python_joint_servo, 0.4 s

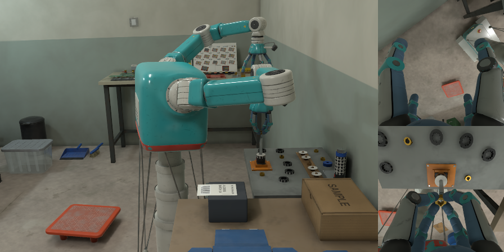R joints 84 71 -66 137 -79 89 52, 319 -225 143, 0 -1 -100, -85 -52 1, 13, tips 0 -14 122, 14 0 122, 0 12 123, -13 0 122. L joints 112 66 -85 87 -65 98 -45, 489 275 295, 0 0 -100, 0 -100 0, 126, tips 0 73 123, 73 0 123, 0 -73 123, -73 0 123. Torso joints 378. Base. Camera -206 -1588 583, 18 95 -28, 98 -19 -4
right.servo_j([1.460, 1.243, -1.150, 2.386, -1.385, 1.548, 0.914])
right.gripper.move(0.013)
right.move_thumb(0.000, -0.014, 0.122)
right.move_index(0.014, 0.000, 0.122)
right.move_middle(0.000, 0.012, 0.123)
right.move_ring(-0.013, 0.000, 0.122)
left.servo_j([1.954, 1.153, -1.485, 1.513, -1.133, 1.712, -0.792])
left.gripper.move(0.126)
left.move_thumb(0.000, 0.073, 0.123)
left.move_index(0.073, 0.000, 0.123)
left.move_middle(0.000, -0.073, 0.123)
left.move_ring(-0.073, 0.000, 0.123)
torso.move(0.378)
base.move(0.000, 0.000, 0.000)

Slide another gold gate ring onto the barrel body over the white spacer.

right.servo_j([1.419, 1.235, -1.175, 2.399, -1.445, 1.524, 0.935])
right.gripper.move(0.000)
right.move_thumb(0.000, -0.006, 0.118)
right.move_index(0.003, 0.000, 0.117)
right.move_middle(0.000, 0.000, 0.116)
right.move_ring(-0.001, 0.000, 0.116)
